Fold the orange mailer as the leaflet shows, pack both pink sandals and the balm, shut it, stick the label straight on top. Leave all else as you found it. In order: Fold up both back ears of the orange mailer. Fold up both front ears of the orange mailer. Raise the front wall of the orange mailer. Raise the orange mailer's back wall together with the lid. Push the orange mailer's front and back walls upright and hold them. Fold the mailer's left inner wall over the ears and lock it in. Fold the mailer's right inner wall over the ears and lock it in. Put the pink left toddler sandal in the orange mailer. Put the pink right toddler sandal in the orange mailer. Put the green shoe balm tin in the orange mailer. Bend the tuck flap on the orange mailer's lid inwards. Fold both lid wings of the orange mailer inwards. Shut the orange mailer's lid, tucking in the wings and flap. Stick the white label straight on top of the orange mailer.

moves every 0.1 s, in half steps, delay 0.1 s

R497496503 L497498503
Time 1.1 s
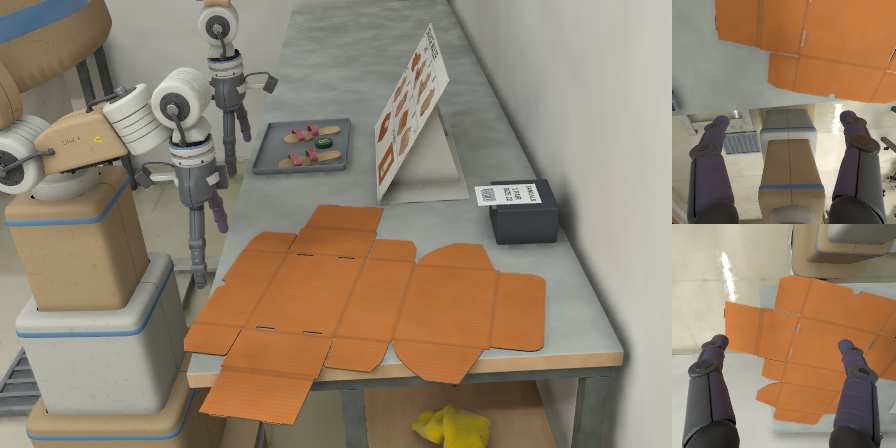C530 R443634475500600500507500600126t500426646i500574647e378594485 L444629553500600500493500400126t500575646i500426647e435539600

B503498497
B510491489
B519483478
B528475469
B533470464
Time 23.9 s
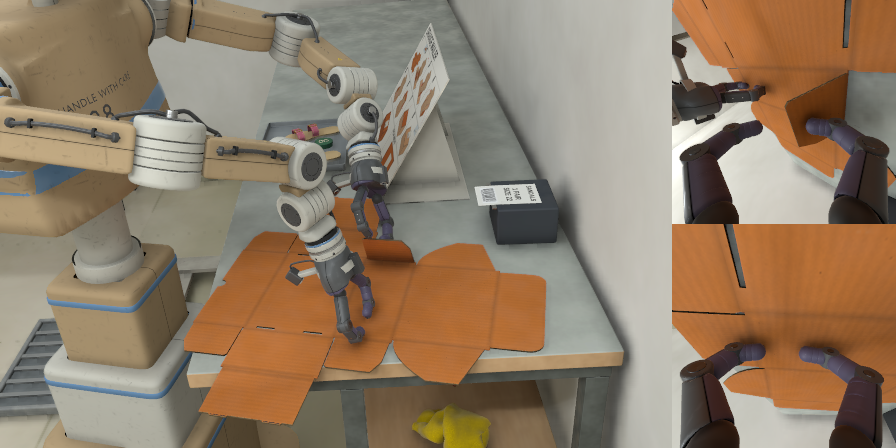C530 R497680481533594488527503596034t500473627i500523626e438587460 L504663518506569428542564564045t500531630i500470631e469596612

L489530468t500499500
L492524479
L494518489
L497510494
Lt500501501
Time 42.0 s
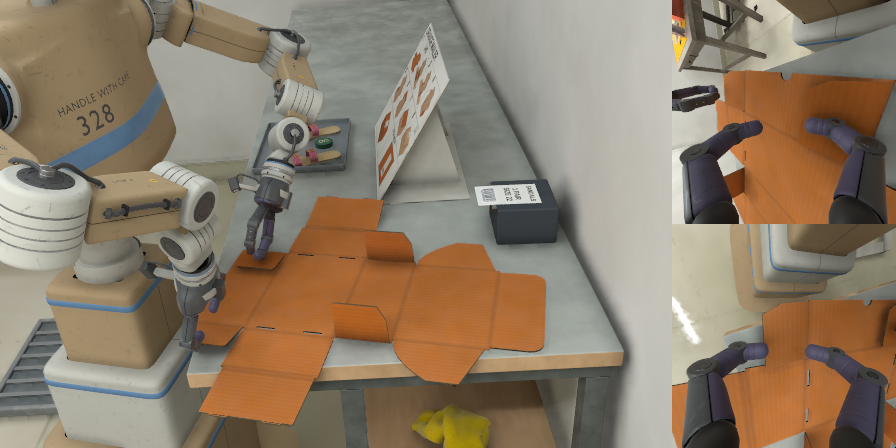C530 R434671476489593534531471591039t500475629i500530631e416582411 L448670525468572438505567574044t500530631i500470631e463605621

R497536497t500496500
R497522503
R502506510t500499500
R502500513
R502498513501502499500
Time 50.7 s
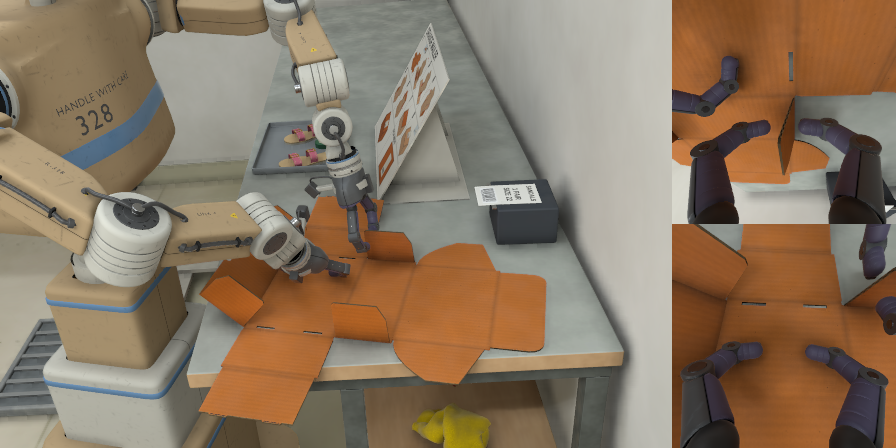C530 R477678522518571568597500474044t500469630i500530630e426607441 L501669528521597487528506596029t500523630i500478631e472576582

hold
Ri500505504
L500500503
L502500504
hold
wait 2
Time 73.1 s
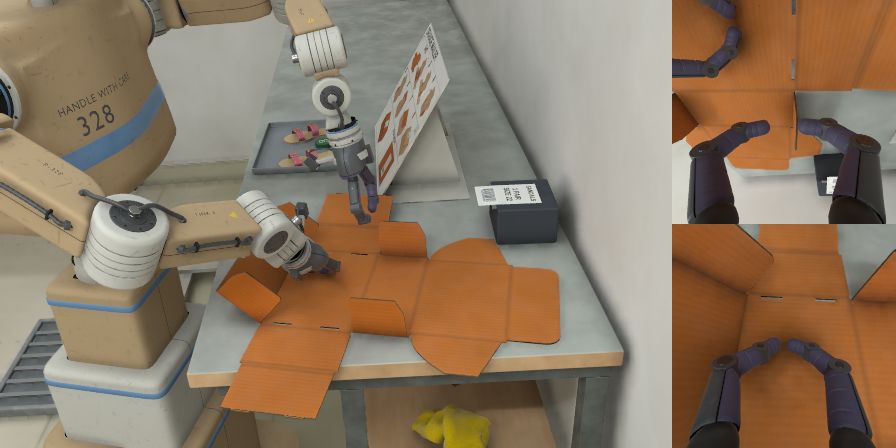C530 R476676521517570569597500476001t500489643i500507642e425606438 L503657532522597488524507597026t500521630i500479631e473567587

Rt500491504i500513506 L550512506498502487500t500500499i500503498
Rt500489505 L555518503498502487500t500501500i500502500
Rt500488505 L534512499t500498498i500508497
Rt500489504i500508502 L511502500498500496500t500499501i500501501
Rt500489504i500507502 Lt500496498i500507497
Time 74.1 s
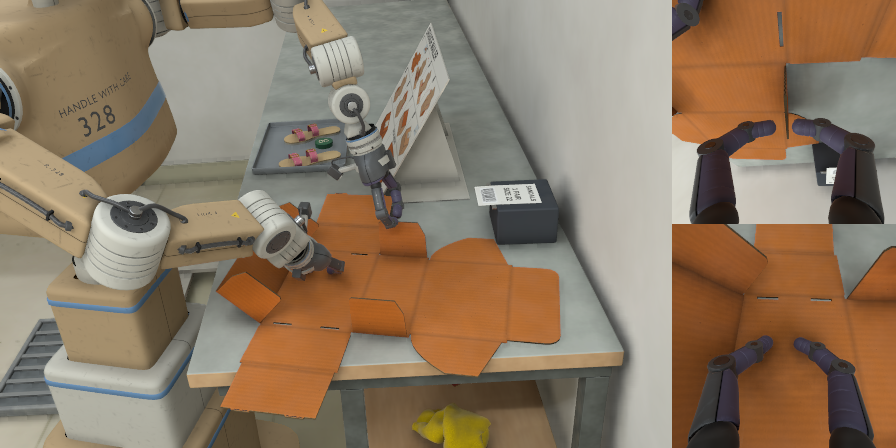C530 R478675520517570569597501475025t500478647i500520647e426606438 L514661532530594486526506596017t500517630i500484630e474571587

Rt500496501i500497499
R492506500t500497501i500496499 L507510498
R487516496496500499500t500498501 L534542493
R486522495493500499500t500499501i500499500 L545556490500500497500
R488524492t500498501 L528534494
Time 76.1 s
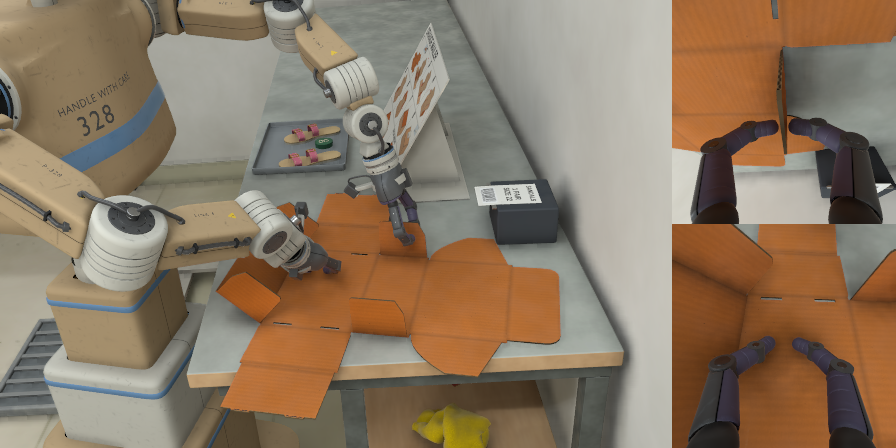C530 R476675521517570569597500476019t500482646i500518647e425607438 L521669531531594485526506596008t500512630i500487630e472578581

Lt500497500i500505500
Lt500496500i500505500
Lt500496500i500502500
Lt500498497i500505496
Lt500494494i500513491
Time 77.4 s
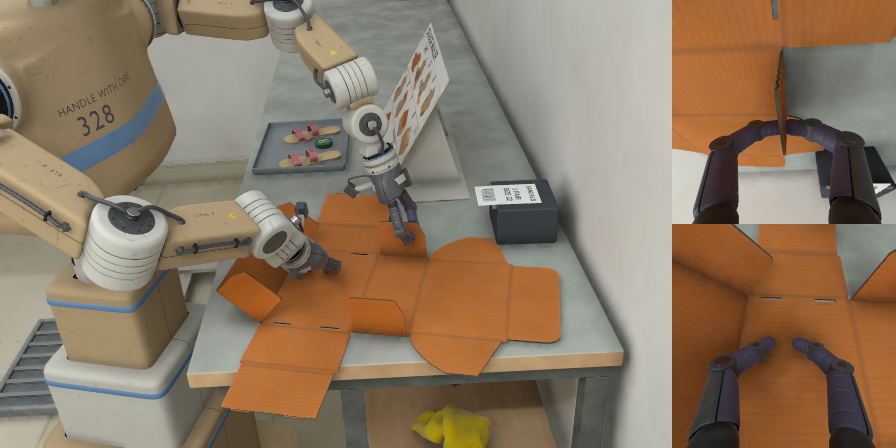C530 R476675521517570569597500476019t500482646i500518647e425607438 L521669531532594485526506596000t500508629i500493630e472578581

L473476505502502504500
L466474507502500507500
L462474508502500507500
L456478508502500507500
Rt500500501 L454482511503500508500
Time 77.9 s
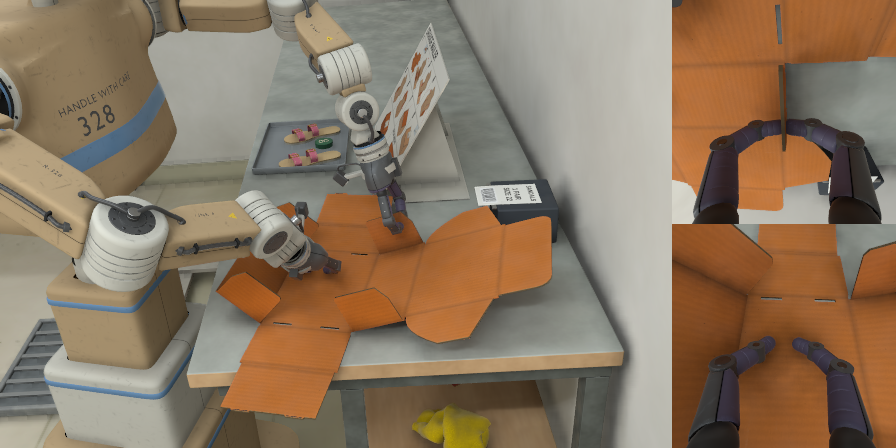C530 R476675521517570569597500476019t500482646i500517647e425607438 L515664532527595486526506596000t500508630i500494630e473573585

L451488511503502508500
L451494511503500508500
L449500513502500510500e503492508
L448506511502500510500
Ri500499501 L454512511502500507500
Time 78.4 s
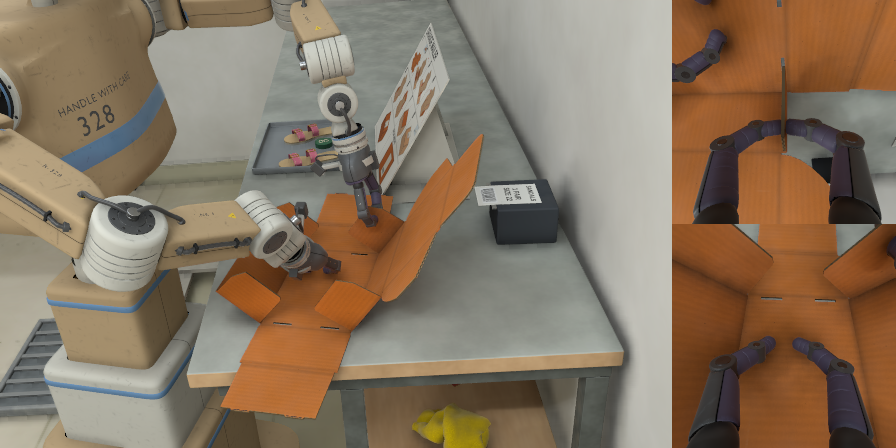C530 R476675521517570569597500476019t500482646i500518647e425607438 L503661535521597488526506596000t500508630i500494630e474570590

L458514510502500507500
L465516508502500507500
Ri500499500 L473514505502500507500
L482510505
L486506503
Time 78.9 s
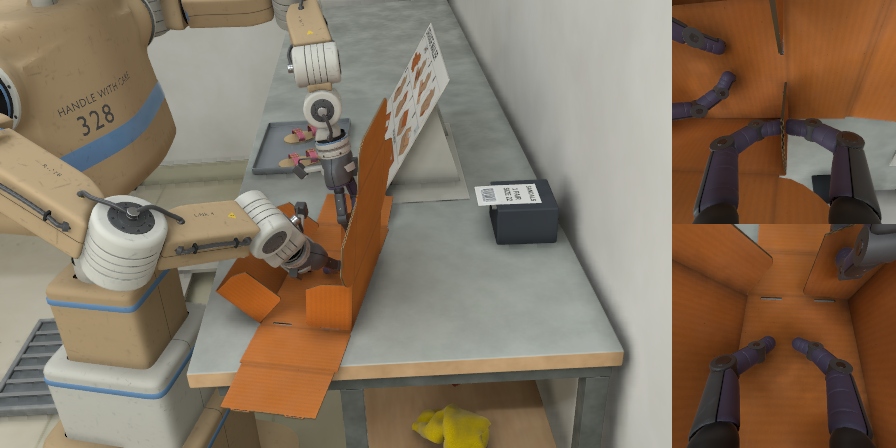C530 R476675521517570569597500476018t500482647i500517647e425607438 L494665537516598489525507596000t500508630i500494630e474572592

L490504502
hold
hold
R494500486489500500500 L496502502
R498472479484498502500t500501500 L496504502
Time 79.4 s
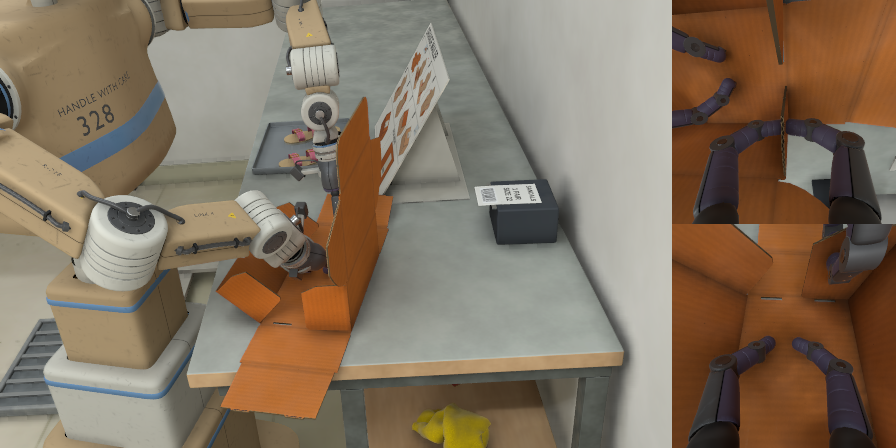C530 R476675521517570569597500476019t500482646i500517647e425607438 L493666537515598489525507596000t500508630i500494630e474573592

R501434473484498502500t500500499
R501408467484500502500t500500499
R493406452489500503500i500501500e507432460
R487412438
R481430421503498500500
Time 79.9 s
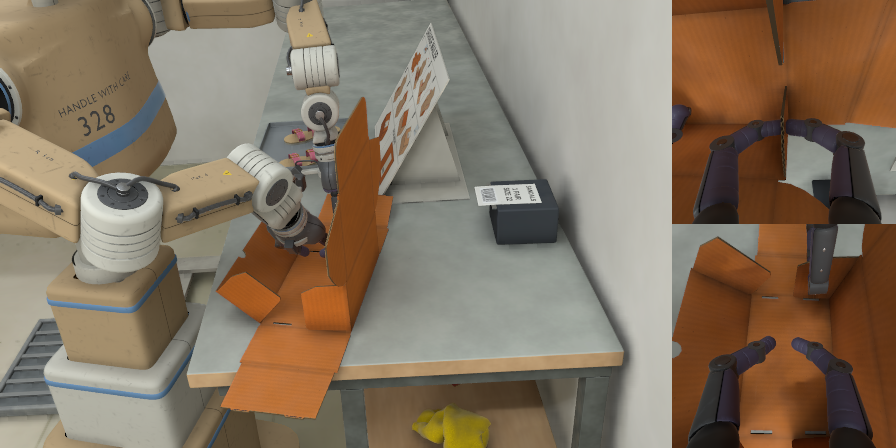C530 R476659512516578560597499476018t500482646i500517647e428595431 L493666537515598489525507596000t500508629i500494630e474573592

R478450410507498498500
R476472403514500497500
R475492399518500495500
R476516403522498494500
R481538416525496491500e435522458
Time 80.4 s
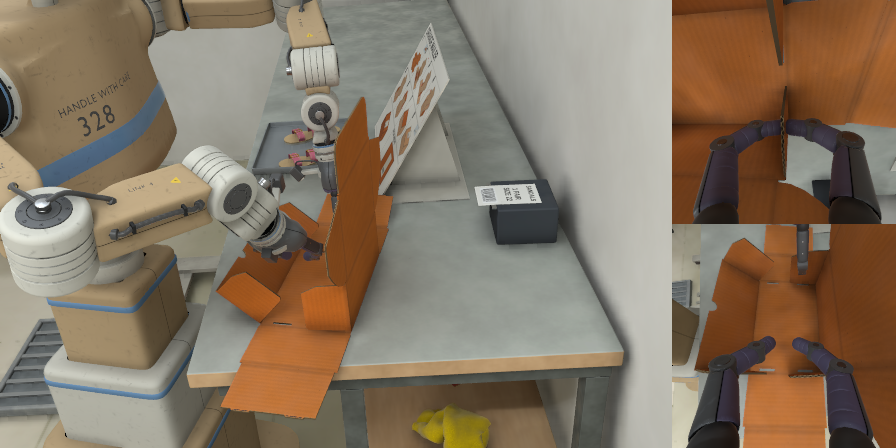C530 R471649488517572567597499476018t500482646i500517647e413590411 L493666537515598489525507596000t500508629i500494630e474573592

R489568442525496488500
R496588469525496485500
R501582487521498487500
R501562493514498488500
R499534499
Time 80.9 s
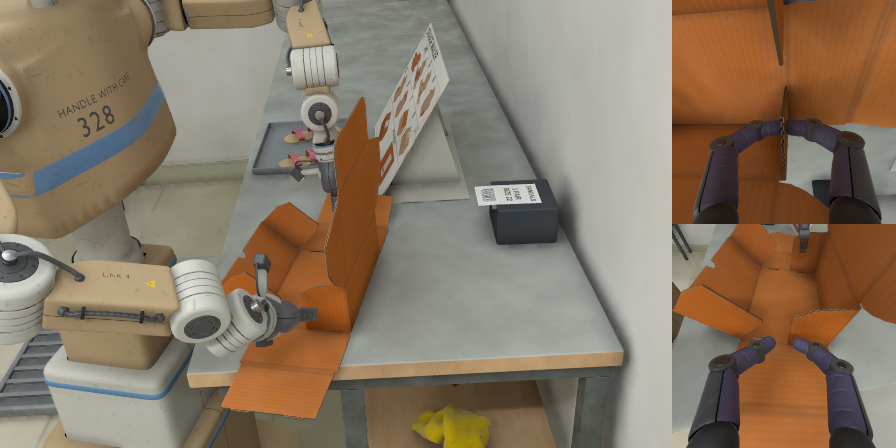C530 R469666474521553582597494478019t500482646i500517647e403601408 L493666537515598489525507597000t500508629i500494630e474573592

R497510500501500499500
R499498501
hold
Rt500494500i500506500
Rt500482500i500518500
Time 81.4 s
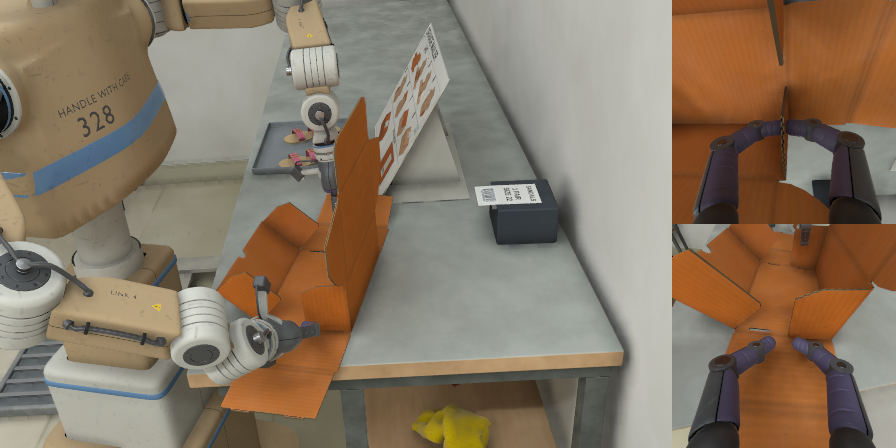C530 R469671474522550584597492479019t500482646i500518647e404604410 L493666537515598489525507597000t500508629i500494630e474573592

Rt500472500i500529500
Rt500465500i500536500
Rt500463500i500539499
Rt500466496i500539494
Rt500466487i500539485
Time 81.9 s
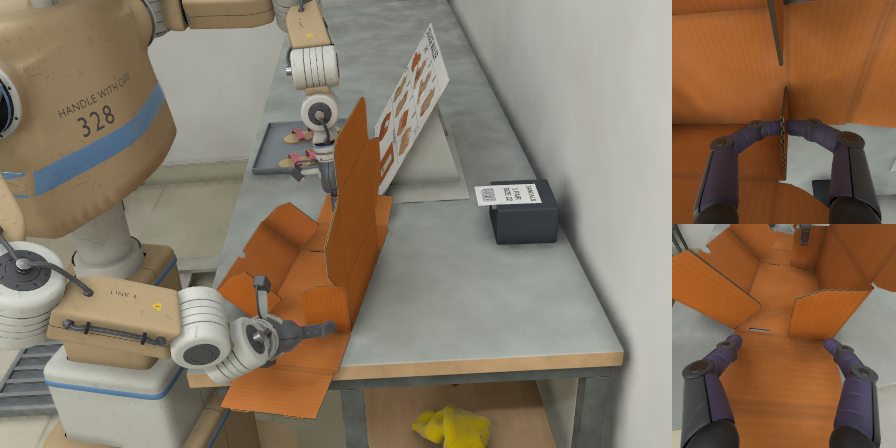C530 R469670474522550583597492479110t500436647i500562648e404604410 L493666537515598489525507597000t500508629i500494630e474573592

Rt500468481i500534482
Rt500480486
hold
Rt500495495
Rt500498497
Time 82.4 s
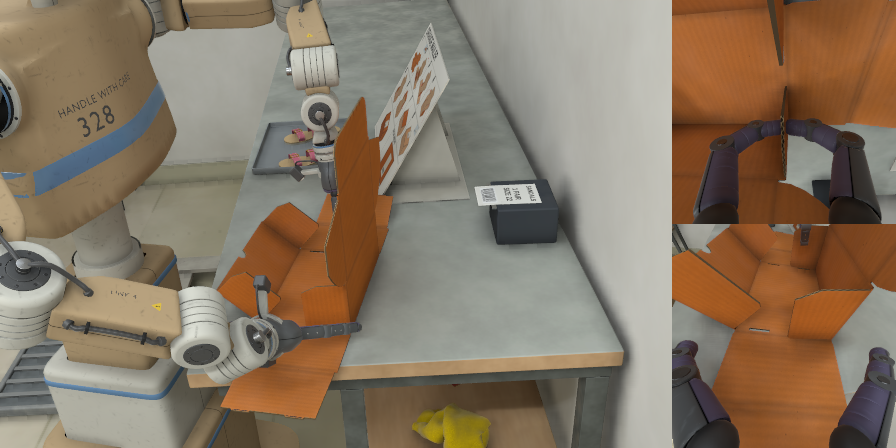C530 R469670474522550583597492479126t500400629i500602630e404604410 L493666537515598489525507597000t500508629i500494630e474573592

Li500518486
hold
R499498504501500499500
R500500511503500497500
R501504520506502497500
R502510527508502494500
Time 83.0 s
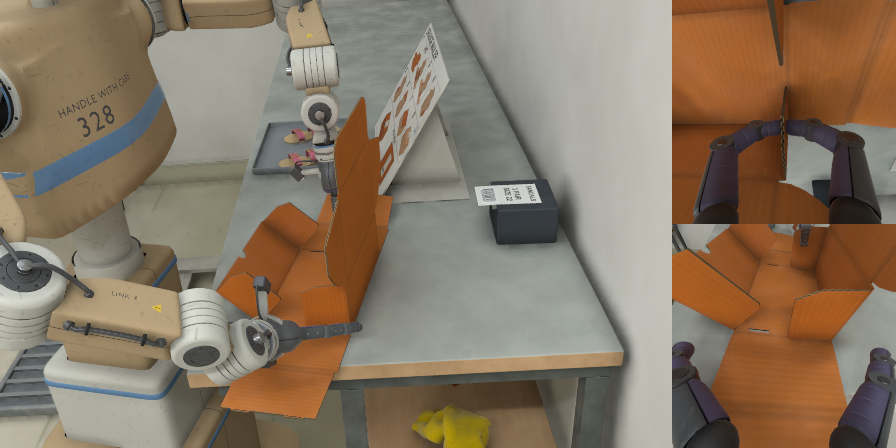C530 R469671474523549584597491479126t500399626i500602629e404605410 L493666537515598489525507597000t500508629i500494630e474573592

R502514532510502493500
R502512535511502494500
R502510538510502495500
R502506538
R502500538
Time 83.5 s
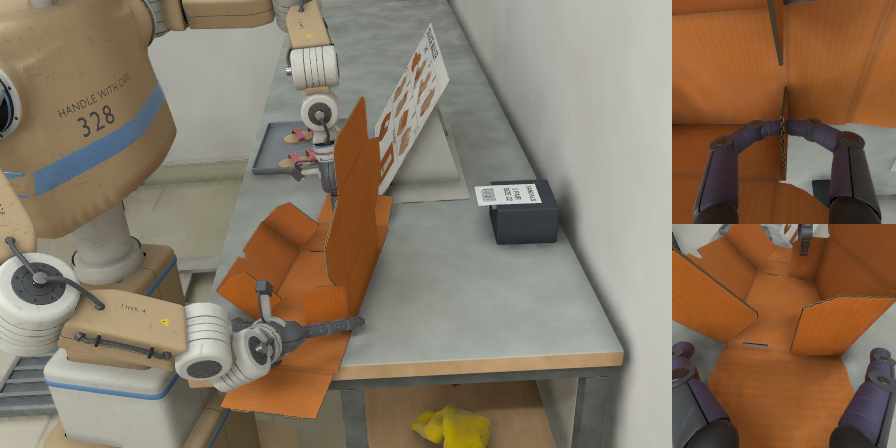C530 R471674483526540588597489476126t500399626i500602629e404611415 L493666537515598489525507597000t500508629i500494630e474573592

R501498534
R499498524
R498498514
hold
hold
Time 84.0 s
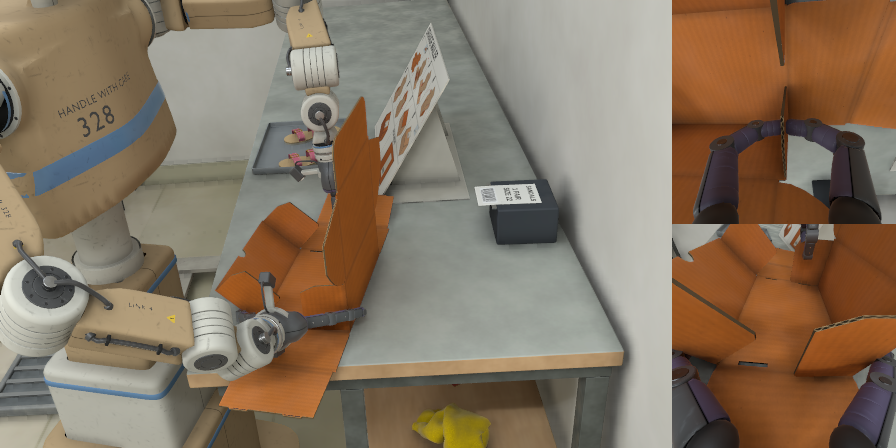C530 R471675489527540588596489476126t500399626i500604627e405614417 L493666537515598489525506597000t500508629i500494630e474573592

Ri500497502
Rt500502502i500495504 Lt500490494i500517487
Rt500506505i500489509 Li500516488
R500494503t500510507i500486510 Lt500491495i500515489
R501492501500498503500t500505504i500493506 Lt500492495
R503490503500498506500t500501501i500498502 Li500514490
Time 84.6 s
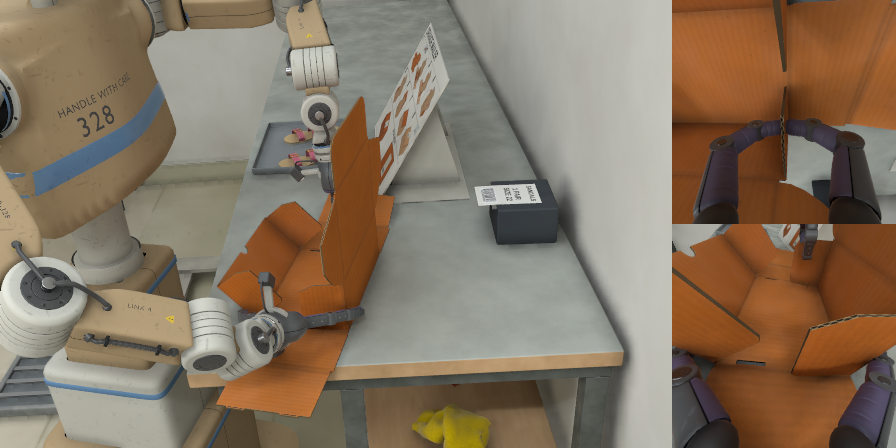C530 R471675489527540588596489475126t500403630i500598632e404614417 L493666537515598489525506597000t500508629i500494630e474573592

R504490501499498507500 Lt500492496
R503488500497500509500t500503502i500496503 Lt500492496
R504488498497500509500i500495503
R504490498496500507500t500505503i500495503
R504492498496500507500t500505504i500496503
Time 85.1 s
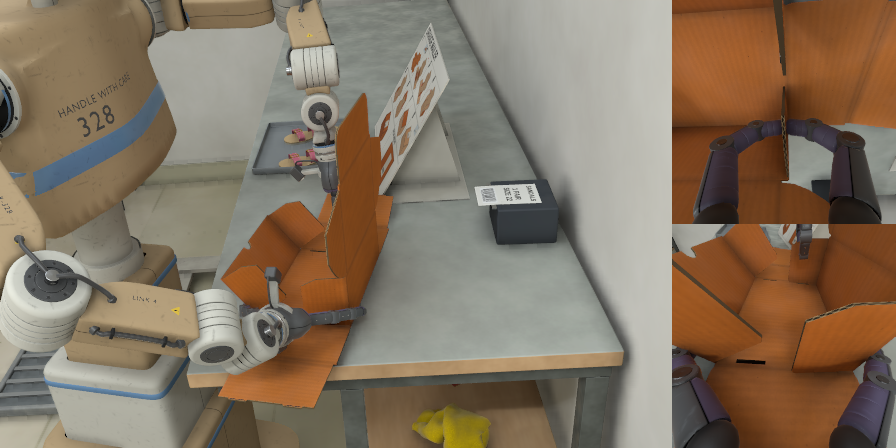C530 R472673488524543587597494476126t500403630i500597633e406612417 L493666537515598489525507597000t500509630i500494630e474573592

R504492498496500507500t500506504i500495503
R503494500496500504500t500507505i500494504
R501496501496500504500t500507505i500493504
Rt500508505i500493504
R501498501t500509506i500491505 Lt500492496i500513491
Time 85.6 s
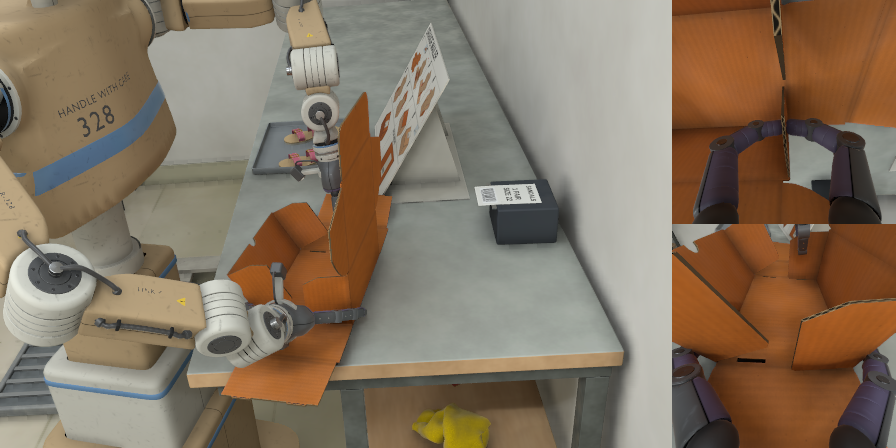C530 R473672487522547586597497477126t500406632i500593635e408610417 L493666537515598489525507597000t500509630i500494630e474573592

Rt500510506i500491505
Rt500511506i500490505
Rt500515509i500485507
Ri500485507
Ri500485507
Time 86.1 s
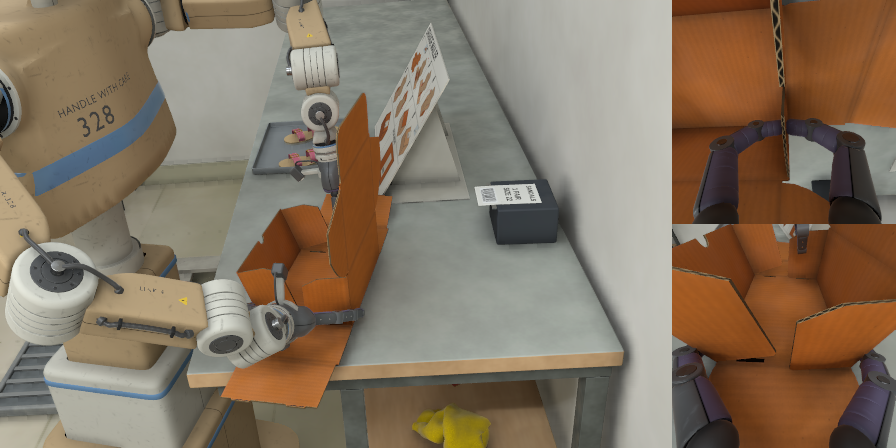C530 R473673487522547586597498477126t500411635i500589637e409609418 L493666537515598489525507597000t500509630i500494630e474573592

Rt500512507i500485507
Rt500512506
Rt500512506
hold
hold
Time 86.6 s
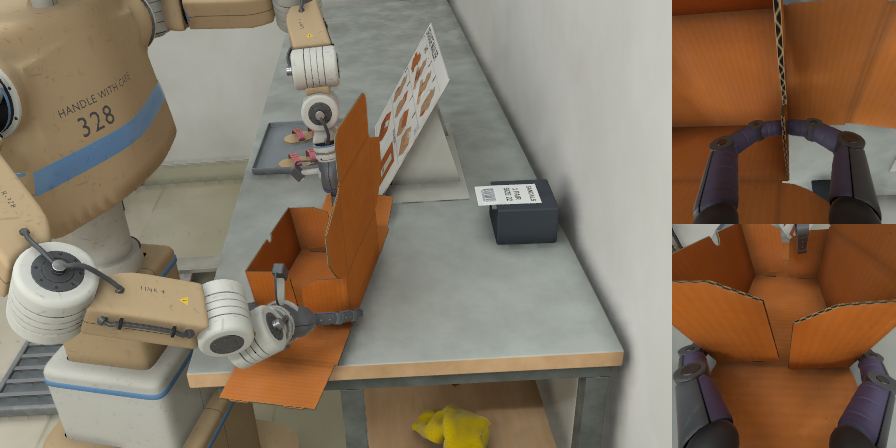C530 R473673487521547586597499477126t500413637i500587638e409609418 L493666537515598489525507597000t500509630i500494630e474573592

R500498506 Lt500493496i500512491
R500502506t500518508i500475509 Lt500496498i500506496
R500508506t500520509i500472510 L496496502t500501500i500500501
R500510506t500520509i500472510 L490476502t500503500i500498500
R499508504t500519507i500473509 L486452503t500504500i500496500
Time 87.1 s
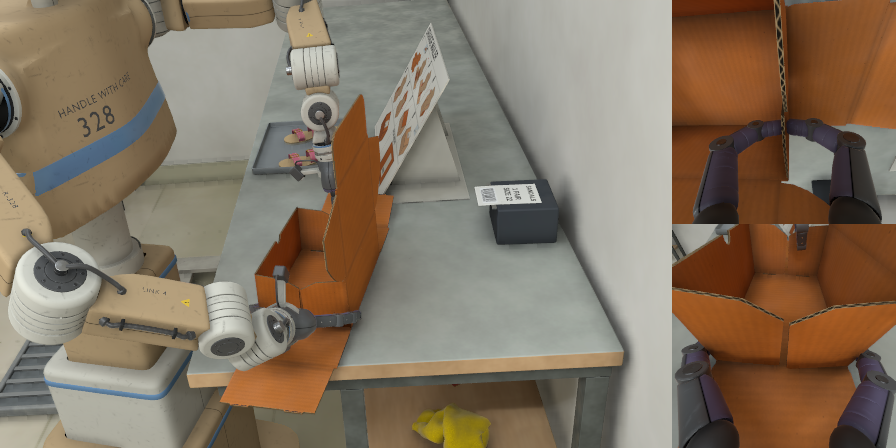C530 R473674487521547586597499477126t500416639i500583639e409610418 L493666537515598489525507597000t500510630i500493630e474573592

Rt500519507i500472509 L478430506t500511500i500487500
L471426514500496503500t500524500i500477500
L471448536493480516500t500519501
L475478562485462530500t500510500i500487500
L478496576480452539500t500501500e490516606
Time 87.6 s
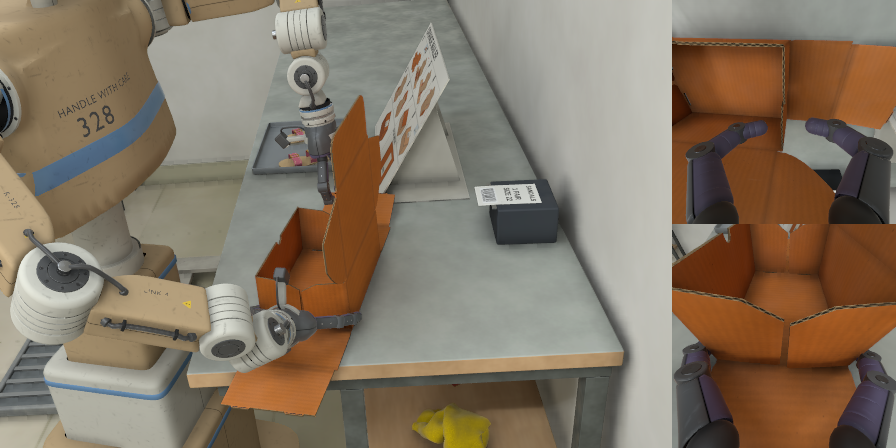C530 R473675487521546586597498477126t500416639i500584639e410610419 L486651542510599487515512598043t500532631i500473630e474564599

R496500502 L479498580478450540500t500499500
R492500500 L479500577480452539500t500499500
R486500498 L481504575481450537500
R482500496 L488512571481452537500t500499499
R480500495 L495520572480452539500
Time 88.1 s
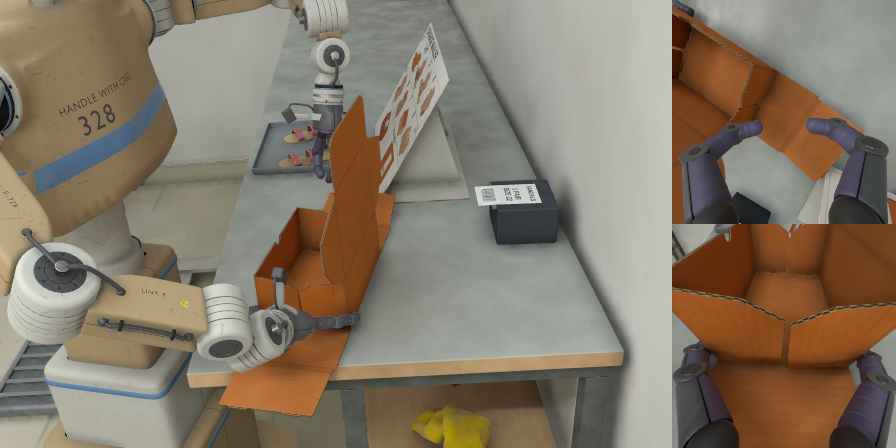C530 R472675487522547586597498476126t500417639i500584638e409610418 L481652562486593467464526590045t500532631i500470630e468570629

R481500493 L500528569480452539500
R480500495 L505536568481450537500
R480500495 L509540566481450537500
R481500493 L510540565481452537500
R484500493t500517507i500470510 L510542565481452537500
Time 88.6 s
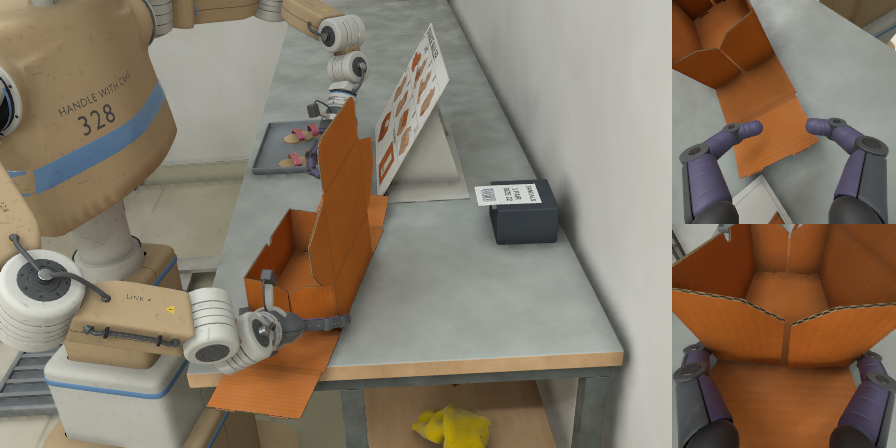C530 R468675486522547586597498476126t500417639i500584638e405611416 L483661580476577442421518558045t500531630i500470630e457580646

R487500496 L510540562481454534500
R490502496 L507534554484460529500
L504524540489470520500
L501512520495484511500
hold
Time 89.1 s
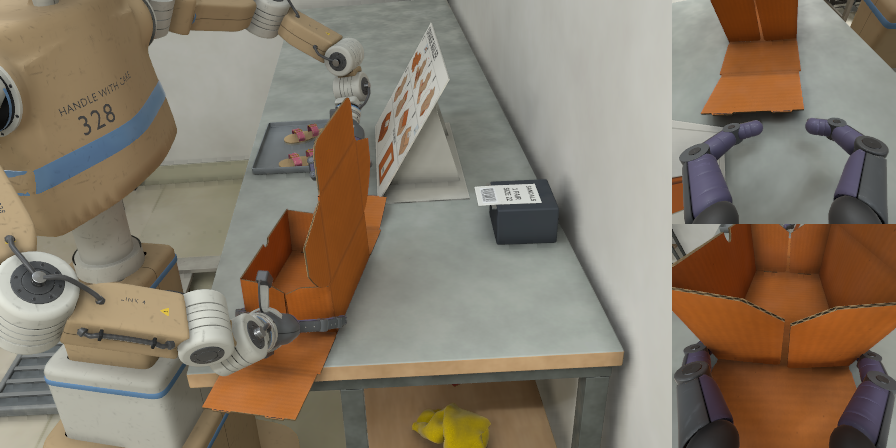C530 R467675486522547586597498476126t500417639i500584638e403611414 L485670594480562424403500525045t500531630i500470630e452589650

hold
Ri500469510
Rt500516506
hold
L496494496
L497494494
hold
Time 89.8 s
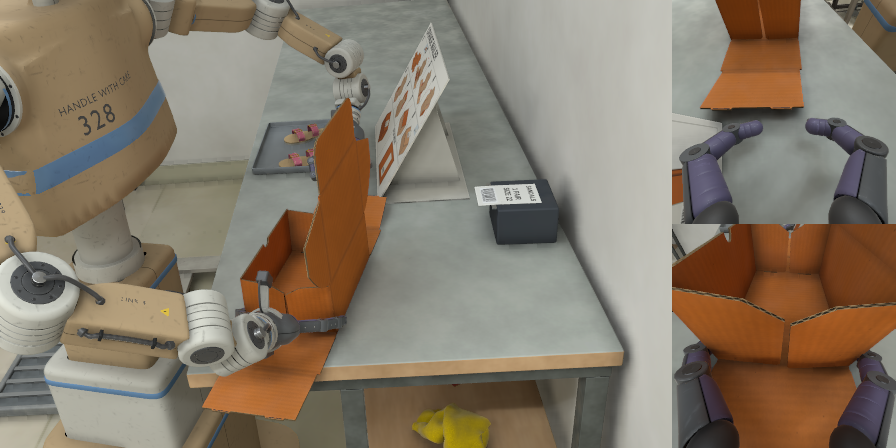C530 R467675486522547586597499476126t500417639i500584638e403611414 L485670594481562424403500524045t500531630i500470630e451590650

hold
hold
L498506493
Ri500468510 L501518484
L504530476500502500500
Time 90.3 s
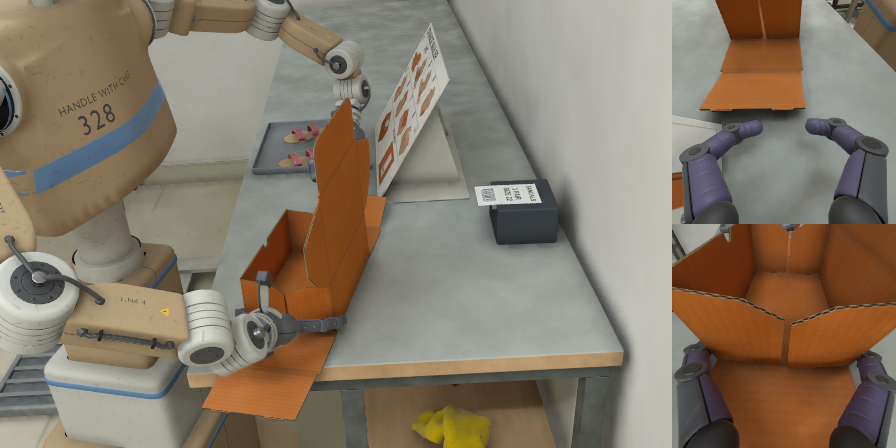C530 R467675486522547586597498476126t500417639i500584638e403611414 L486671593480562424403500524045t500531630i500470630e452590649

L503534470
L495526462501502499500
L489514454
L485502449
L483498448e501504499
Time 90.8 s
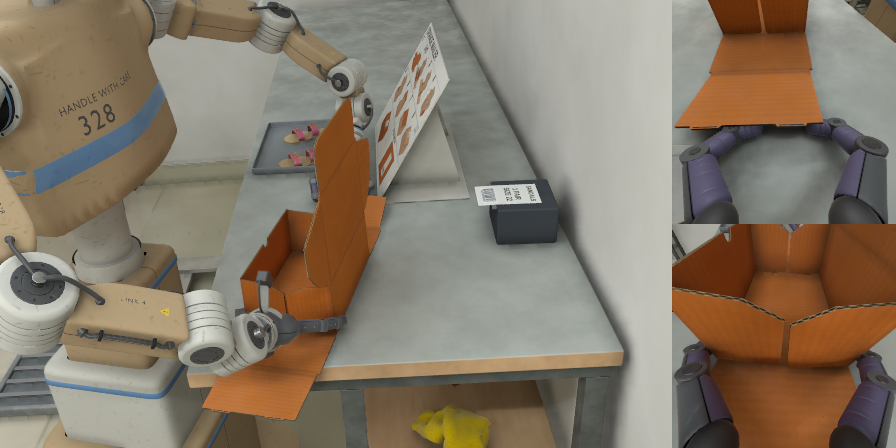C530 R467675486522547586597499476126t500417639i500584639e403611414 L485678583479562424403500526045t500531630i500470630e455596644

Re507494498 L483498448
R494502497t500515506i500467510 L485494449
L489482465497500500500
L493468485496502499500
L495454490491510489500i500500501
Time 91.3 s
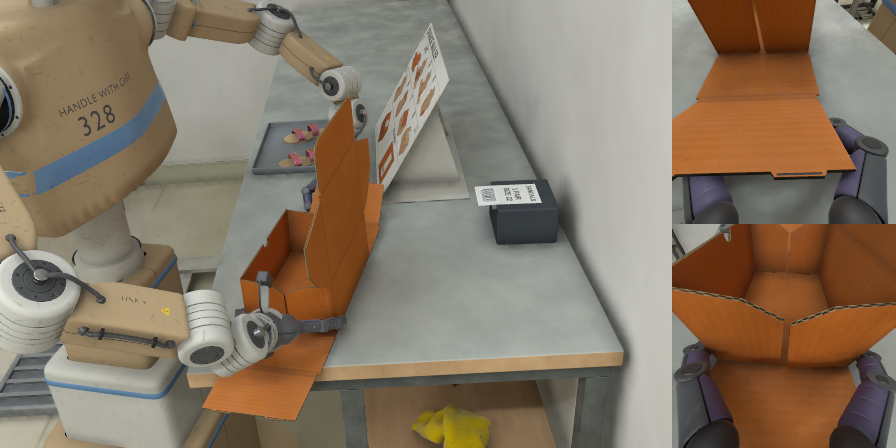C530 R467675486522547586597499476126t500416639i500584639e404610414 L482676572479561423403500526045t500531630i500470630e454597644

L495444485488518478500
L494440475486528465500
L493440466483536454500
L493446458480540445500
L493454449479542444500
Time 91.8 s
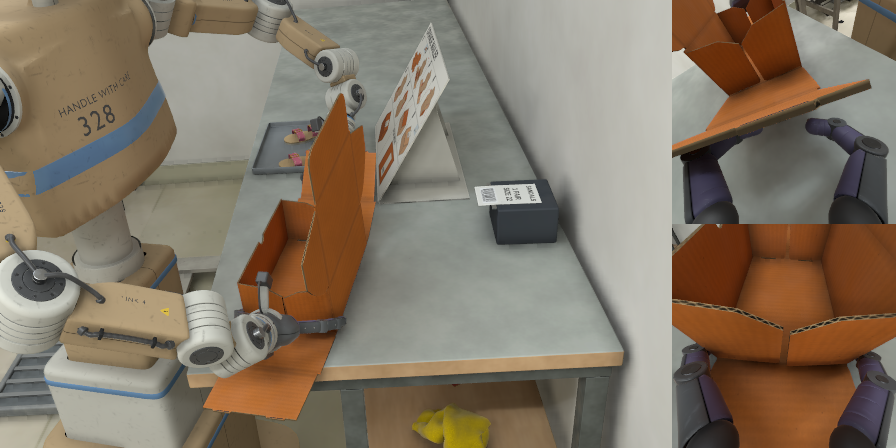C530 R467675485522547586597499476126t500416639i500583639e404610414 L481662566479558421417532546045t500531630i500470631e453591647

L493462441480542443500
L495466435480542440500
L495474432481542441500
L495482429484540441500i500500499e530494462
L495490432487538444500
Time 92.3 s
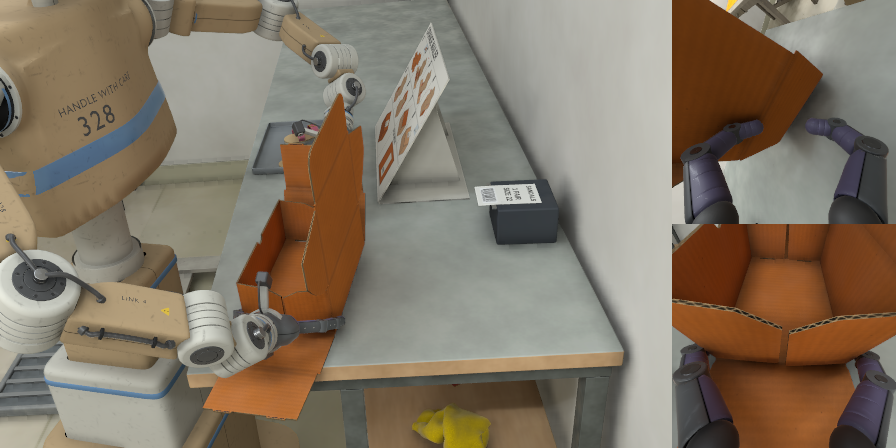C530 R467675486522547586597499476126t500415638i500582639e404610414 L480654549478555419468574559044t500531630i500470631e457589643

L496492438490534449500i500499500
L494496445496528458500i500498501
L495500453506522467500i500496502
L494506469519512480500
L492516479528504488500i500490507
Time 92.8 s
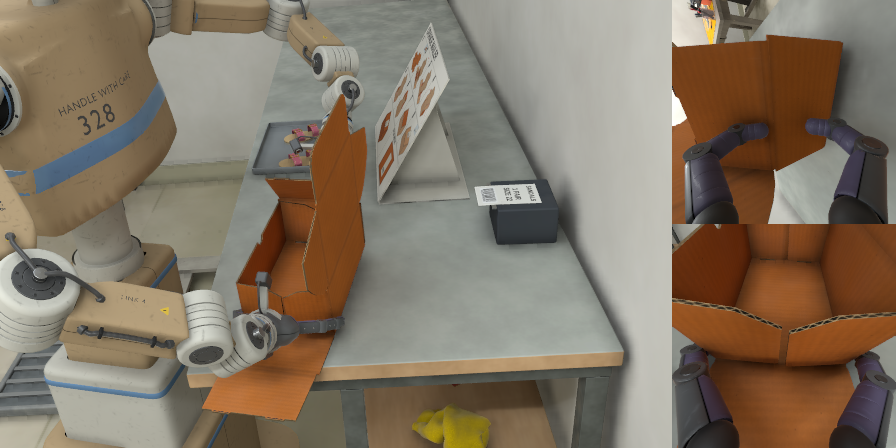C530 R467675485522547586597499476126t500414638i500582639e404610414 L481653537479561423514580559037t500531630i500478624e464588634

L490518485534500491500i500486510
L493512490535500492500i500489507
L494510494538500492500i500492505
L497512494539498490500
L496514496539498490500i500498501
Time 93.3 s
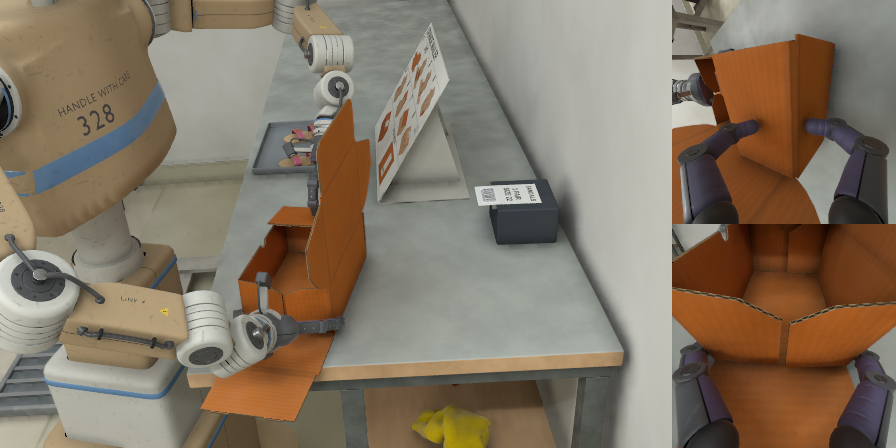C530 R467675486522547586597499476126t500414638i500582640e404610414 L480657534484582444522558579050t500531630i500464633e470582623

L497514497539498490500i500501500e522468416
L497518497539498490500e515472415
L497520500537498491500i500504499e510480413
L499516501525498494500i500504499
Lt500499501i500508499
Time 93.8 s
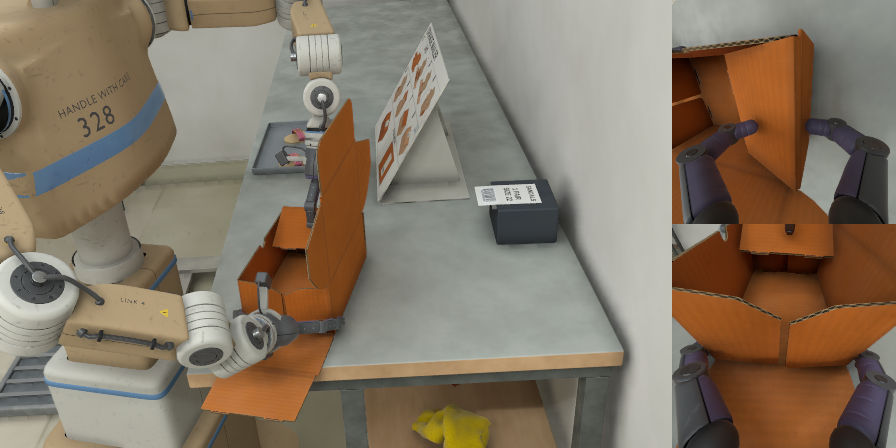C530 R467675486522547586597499476126t500414638i500582640e404610414 L480662533492596473525528593049t500531630i500465632e474575604

hold
Li500507499
Lt500496499i500509497
Rt500516507i500472509 L497500503503500500500
Rt500515507i500475509 L497510503511500497500
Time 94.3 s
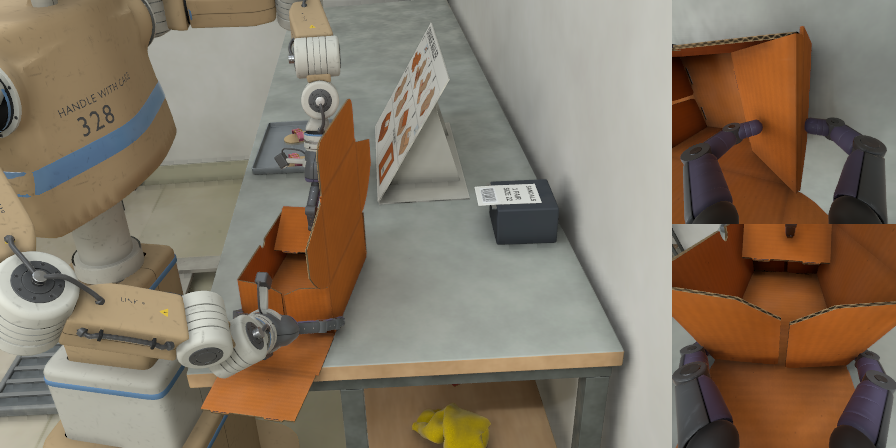C530 R467675486522547586597499476126t500414638i500582639e404610414 L480662534493597475525526593042t500529630i500470631e475574600

Rt500513506i500477508 L497520503517500494500t500496499
Ri500478508 L497530503513500495500i500505499
Ri500479508 L499534504507500498500t500496499
Rt500513506i500480507 L497536506
L500534506501500499500t500496499i500504500
